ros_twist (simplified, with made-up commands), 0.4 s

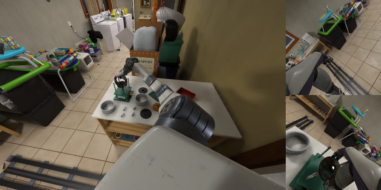R 580 -518 148, 1 0 -100, 95 32 1, 71, tips 16 4 125, 24 90 126, 5 89 125, -10 43 56, -22 42 51. L 625 -6 405, 0 0 -100, -100 0 0, 96, tips 15 12 123, 21 -106 124, 4 -106 125, -13 -107 122, -28 -104 102. Base. Head -58 46. Camera 92 -69 660, 37 -59 -72, -85 -52 0

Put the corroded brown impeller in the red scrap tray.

right_twist: {linear: {x: -0.003, y: -0.001, z: 0.088}, angular: {x: 0.00, y: 0.00, z: 0.00}}
right_gripper: {position: 0.056}
right_thumb: {thumb_x: 0.000, thumb_y: 0.000, thumb_z: 0.000}
right_index: {index_x: 0.000, index_y: 0.000, index_z: 0.000}
right_middle: {middle_x: 0.000, middle_y: 0.000, middle_z: 0.000}
right_ring: {ring_x: 0.000, ring_y: 0.000, ring_z: 0.000}
right_little: {little_x: 0.000, little_y: 0.000, little_z: 0.000}
left_twist: {linear: {x: 0.000, y: 0.000, z: 0.000}, angular: {x: 0.00, y: 0.00, z: 0.00}}
left_gripper: {position: 0.096}
left_thumb: {thumb_x: 0.000, thumb_y: 0.000, thumb_z: 0.000}
left_index: {index_x: 0.000, index_y: 0.000, index_z: 0.000}
left_middle: {middle_x: 0.000, middle_y: 0.000, middle_z: 0.000}
left_ring: {ring_x: 0.000, ring_y: 0.000, ring_z: 0.000}
left_little: {little_x: 0.000, little_y: 0.000, little_z: 0.000}
cmd_vel: {linear: {x: 0.000, y: 0.000}, angular: {z: 0.000}}
head: {pan: 0.00, tilt: 0.00}
